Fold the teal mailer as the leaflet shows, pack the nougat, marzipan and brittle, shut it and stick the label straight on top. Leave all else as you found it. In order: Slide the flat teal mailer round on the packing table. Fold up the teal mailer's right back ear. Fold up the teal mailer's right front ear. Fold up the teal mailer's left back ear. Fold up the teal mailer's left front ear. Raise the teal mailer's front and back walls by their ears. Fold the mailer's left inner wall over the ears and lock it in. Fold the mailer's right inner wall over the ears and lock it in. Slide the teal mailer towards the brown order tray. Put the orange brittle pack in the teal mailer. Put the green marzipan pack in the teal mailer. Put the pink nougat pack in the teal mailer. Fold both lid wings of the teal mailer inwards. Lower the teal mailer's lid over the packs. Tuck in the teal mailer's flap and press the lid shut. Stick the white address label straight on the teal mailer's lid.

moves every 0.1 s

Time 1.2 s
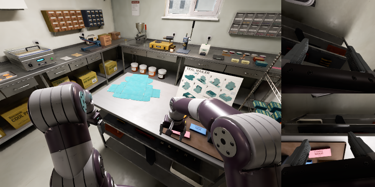C537 R542642339500600500406500535094e549550279 L437641349500600500406500535094e457544295 E520537

R501499499 L501499499
E490507
E464524
E433546
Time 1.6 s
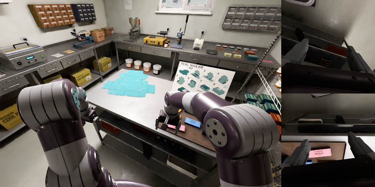C540 R533640343500600500404500527094e545549284 L428640344500600500404500527094e451543292 E515540

E411561
E408563
E427550
hold
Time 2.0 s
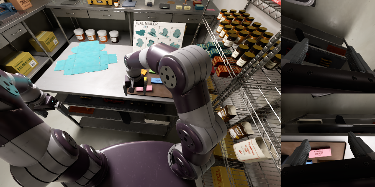C555 R490635350500600500400500491094e522544299 L392635314500600500400500491094e432538274 E494555

hold
hold
hold
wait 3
R501498499 L501498499
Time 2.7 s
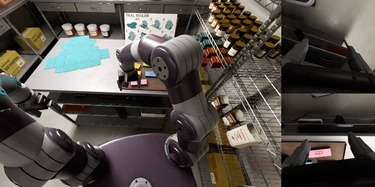C556 R486635350500600500401500487094e520544300 L388635310500600500401500487094e431538272 E492556

R501495499e500496500 L501495499e500496500
R501491499e500491500 L501490499e500491500
R501486499e500486500 L501485499e500486500
R501481499e500482500 L501481499e500482500
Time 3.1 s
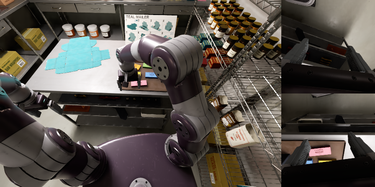C556 R486635350500600500401500487094e520544300 L388635310500600500401500487094e431538271 E492556

R501477499e501479499 L501477499e501479499
R501474499e501478498 L501473499e502478498
R501476499e501479499 L502476499e501479499
R502478499e501479499 L502478499e501480499
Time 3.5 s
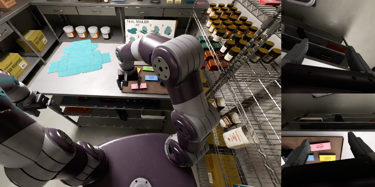C556 R485633350500600500401500487094e520543300 L388633310500600500401500487094e431538271 E492556

R502480499e500480500 L501480499e500480500
R501480499e500480500 L501480499e499480500
R501479499e500480500 L501479499e500480500
R501480499e500480500 L501479499e500480500
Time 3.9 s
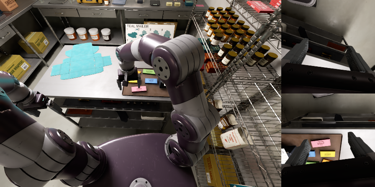C556 R486633350500600500401500487094e520543300 L388633310500600500401500487094e431538271 E492556

R501480499e500480500 L501479499e500480500
R501480499e500480500 L501480499e500480500
R501479499e500480500 L501479499e500480500
R502480499e500480500 L502479499e500480500
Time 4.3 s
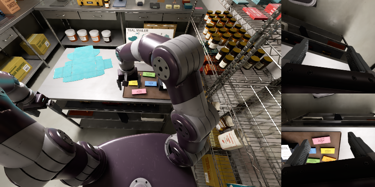C556 R485633350500600500401500487094e520542300 L388633310500600500401500487094e431537271 E492556

R502479499e500480500 L502479499e500479500
R501478499e500479500 L501479499e500479500
R501478499e500479500 L501478499e500479500
R501480499e500480500 L501479499e500479500
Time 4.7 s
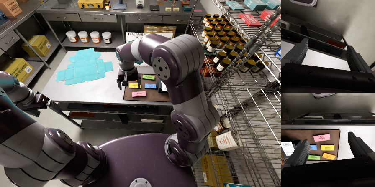C556 R486633350500600500401500487094e520543300 L388633310500600500401500487094e431538271 E492556

R501479499e500480500 L501479499e500480500
R501480499e500480500 L501479499e500480500
R502480499e500480500 L502479499e500480500
R502479499e500480500 L502479499e500480500
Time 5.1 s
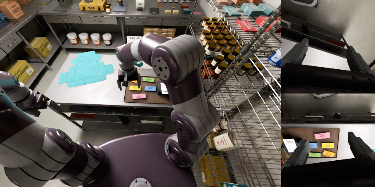C556 R486633350500600500401500487094e520543300 L388633310500600500401500487094e431538271 E492556

R501479499e500480500 L501479499e500480500
R501481498e500480500 L501481499e499481500
R501485499e499481501 L501485499e498482502
R501490499e499487502 L501490499e498486501
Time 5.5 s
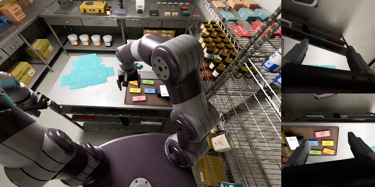C556 R485634350500600500401500487094e520544300 L388634310500600500401500487094e431538271 E492556

L502495499
hold
R502498499
hold
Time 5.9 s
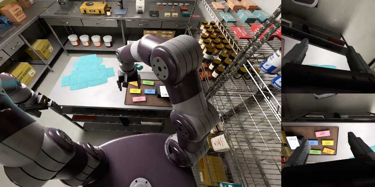C556 R486635350500600500401500487094e520544300 L388635310500600500401500487094e431538271 E492556

L501498498
hold
B501503499
B504508498
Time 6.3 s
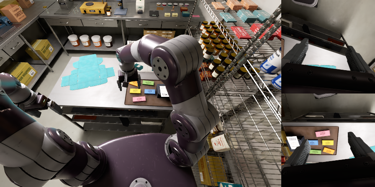C556 R486635350500600500401500487094e519544300 L388635310500600500401500487094e430538272 E492556

B508515497
B511522496
B514528495
B517534494
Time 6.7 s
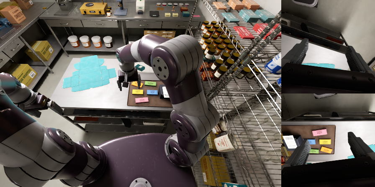C556 R485635350500600500401500487094e519544300 L388634310500600500401500487094e430538272 E492556

B520539492
B523544491
B526549491
B527553490
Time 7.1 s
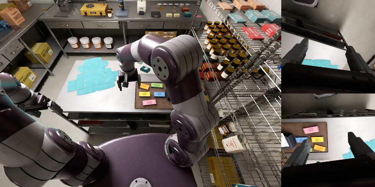C556 R485635350500600500401500487094e519544301 L388634310500600500401500487094e430538272 E492556

B529556489
B530559488
B531561488
B532562488
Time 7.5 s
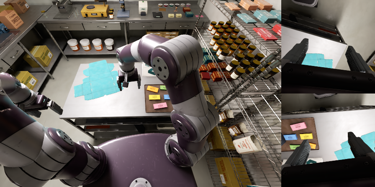C556 R486635350500600500401500487094e520544300 L388635310500600500401500487094e431538271 E492556

B532562488
B532562488
B532561488
B531559488
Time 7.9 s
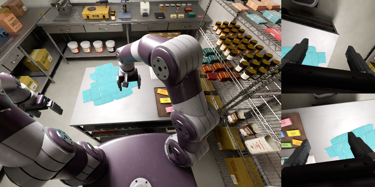C556 R486635350500600500401500487094e520544300 L388635310500600500401500487094e431538271 E492556

B529557489
B527554489
B526550490
B523545491
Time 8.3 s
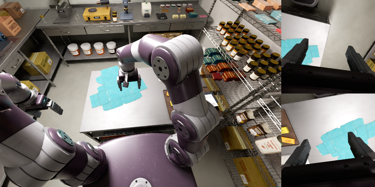C556 R486635350500600500401500487094e518544301 L389635310500600500401500487094e429538272 E492556

B521541492
B518535493
B515529495
B512523496
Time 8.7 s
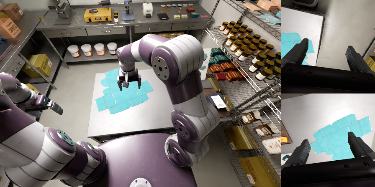C556 R486635350500600500401500487094e521544299 L389635309501600500401501487094e432538271 E492556

B509517496
B505510498
hold
hold
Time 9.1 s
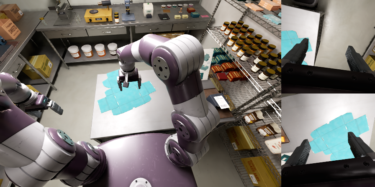C556 R486635350500600500401500487094e521544299 L389635309501600500401501487094e432538270 E492556

hold
hold
hold
hold
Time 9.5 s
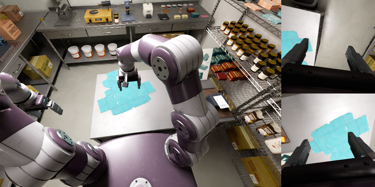C556 R485635350500600500401500487094e519544300 L388635310500600500401500487094e430538272 E492556

hold
hold
hold
R504505506502500501496 L504505505501500500496
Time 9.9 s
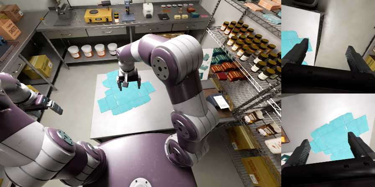C556 R486635350500600500401500487094e520544300 L388635310500600500401500487094e431538271 E492556

R505513515505500501487 L505513514501499500487
R508524526508500501500 L506523525502498501500
R510533536511499502489 L508532534503498501489
R512538543513499502500 L511538540504498501500
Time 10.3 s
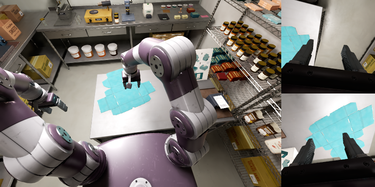C556 R489645361498599511401500486070e519548307 L391645320500600503401500485070e426542280 E492556

R514540546514499503489 L512541543504498501489
R514540547514499503500 L512542544504498501500
R514540547515499503489 L513541544505498501489
R514540546515499505500 L513541543506498501500
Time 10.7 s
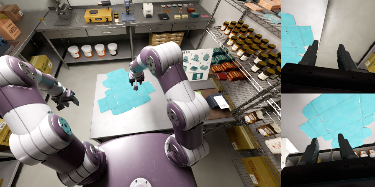C556 R494663382495595530401499485048e518560319 L396663339499600507402500482048e422554296 E492556

R513538543513498506489 L511539540505497501489
R511528533510498505500 L509529530504498501500
R508517521507499504500 L507518519503499501500
R506511515506499503500 L505512513
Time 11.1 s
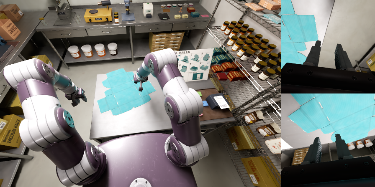C556 R499677396487589543402495482037e520571328 L400677352497599512402500479037e421565307 E492556

R505511514505499502500 L504511512502499500500
R505512515505499503500 L504512514503499500500
R506513516505499503489 L504514515502499501489
R508522527508499502500 L506523524502499501500
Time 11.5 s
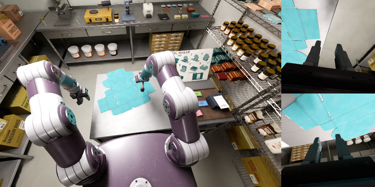C556 R501682403484585549402493480029e522577335 L401683359496599514403500477027e421571313 E492556

R511533539512500502486 L510534536504498501488
R514539545515502500500 L511540542504497501500
R515539546516504497492 L512541544504498501492
R514537543515503498500 L511538541505498501500
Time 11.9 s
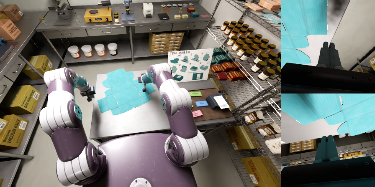C556 R506699422486574565402498482003e523601342 L405700376495598518403500474003e423590323 E492556

R512534539514501501500e517607471 L510535537505498501500e504526510
R510531532512500502495 L509533530504498501495
R508533524511499502500 L507534520
R507536516509499502500 L504531513502499501500
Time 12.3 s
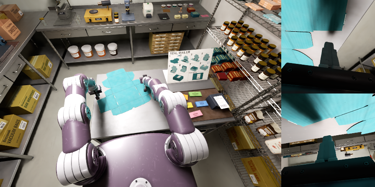C556 R510713437486564576402500482000e529637336 L409716390494597522404500471000e426609331 E492556

R504526506 L502524507
R501514500 L500515502e502528493
R499506497 L500507499
hold
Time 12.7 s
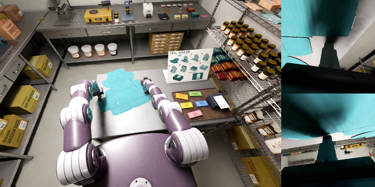C556 R511720440486560579402500482000e530651335 L410723392493597523404500471000e427620330 E492556

R500504497
hold
hold
R502504493496500500500 L502501498
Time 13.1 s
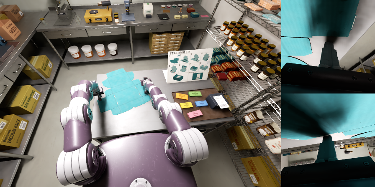C556 R511720440486560579402500482000e530652335 L410723393493597523404500471000e427620330 E492556

R505505487493501499500 L503502496499501500500
R511506476489501499500 L507503491498501499500
R517507465484501498500 L511503486497501499500
R521507459482502497500 L515503482496501499500
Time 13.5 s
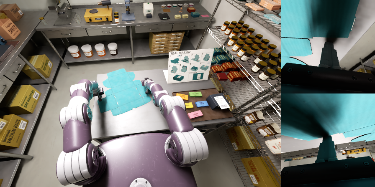C556 R515721432488570571401499483000e532640335 L412723390493597522404500472000e429618329 E492556

R521508459482502498500e502450520 L515503482496501498500
R519508464483502498500e502459521 L513503485497501499500
R517508468484502498500e502467520 L511503488497501499500
R517508468485502498500 L511503488496501499500
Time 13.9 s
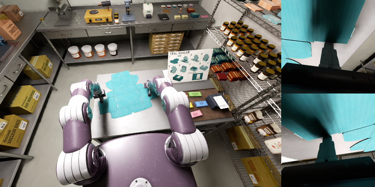C556 R520722420492584554401499487000e531621344 L415724386495598518404500474000e429615330 E492556

R517508465484502498500 L512503486496501499500
R519507463483502498500e505483509 L514503484496501498500
R522507459482502497500e508486508 L514503483496502498500
R522507459482502498500 L515503483496502499500
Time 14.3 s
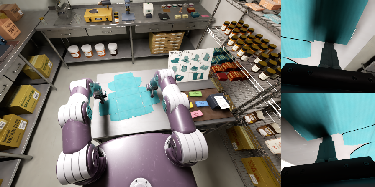C556 R527722407495593536401499490000e534611346 L419724381496599514403500476000e431612329 E492556

R522506460482502498500 L515503483496501499500
R521506462482502497500 L514503484496501498500
R517505469485502497500 L512503486496501498500
R512504476489502498500 L509503489
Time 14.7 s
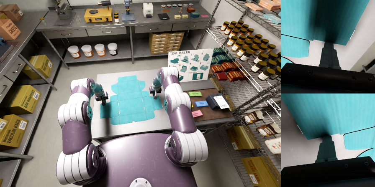C556 R534723394499599515400500493000e537608347 L423724376497599510403500478000e433610330 E492556

R508502485 L507501492
R505497491496500499500 L505497493
R503488496 L503488496
R502480501 L499480500
